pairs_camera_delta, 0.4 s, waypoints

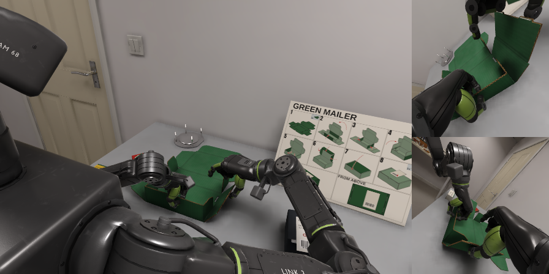R 46 138 847, -38 62 69, -70 -68 23, 48, tips 16 4 124, 15 90 125, 6 44 74, -10 40 66, -22 39 59. L -84 208 902, -2 88 47, -43 42 -80, 0, tips 18 -37 106, 19 -51 107, 6 -45 63, -10 -42 56, -22 -42 51. Base. Camera 1488, -1 -87 -50

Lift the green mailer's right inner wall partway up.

R: position x=-47 y=-34 z=+23 rotation rx=-2.9 ry=+2.1 rz=-3.3 grip=-1 thumb thumb_x=-1 thumb_y=+1 thumb_z=+0 middle middle_x=+0 middle_y=+0 middle_z=-1 ring ring_x=+0 ring_y=+0 ring_z=+0 little little_x=+1 little_y=-1 little_z=-1 | L: position x=+0 y=+4 z=+2 rotation rx=-0.2 ry=-0.2 rz=+0.3 grip=+1 thumb thumb_x=+2 thumb_y=-21 thumb_z=-15 index index_x=+4 index_y=+18 index_z=-14 middle middle_x=+0 middle_y=+0 middle_z=+0 ring ring_x=+0 ring_y=+0 ring_z=+0 little little_x=+1 little_y=+0 little_z=+0 | base forward=+0 left=+0 turn_left=+0.0
